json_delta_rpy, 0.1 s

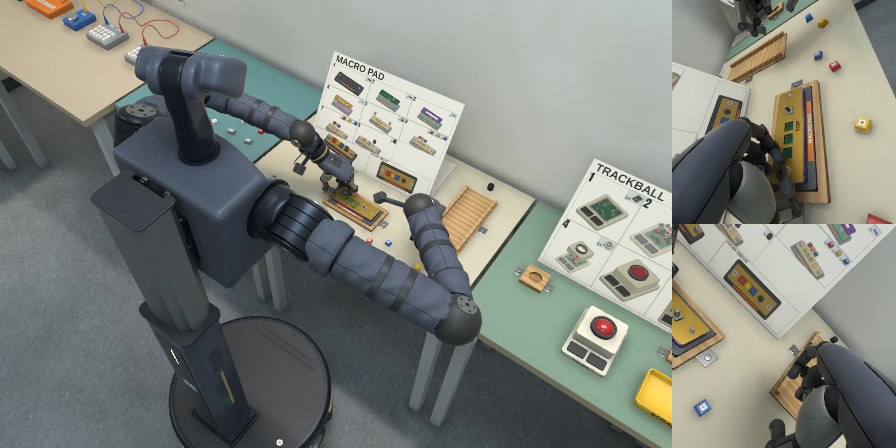R 443 -297 72, 0 0 -100, 97 22 0, 32, tips 15 14 108, 16 79 109, 6 43 74, -10 40 66, -21 39 59. L 452 -33 19, 0 0 -100, -40 92 0, 9, tips 18 -30 106, 18 -64 108, 6 -44 73, -10 -40 64, -22 -39 58. Base. Camera -413 -671 1236, 50 37 -78, 59 -80 -1

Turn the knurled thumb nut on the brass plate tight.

{"left": {"position": {"x": 0.4, "y": 0.4, "z": 0.0}, "rotation": {"roll": 0.0, "pitch": 0.1, "yaw": 10.2}}}
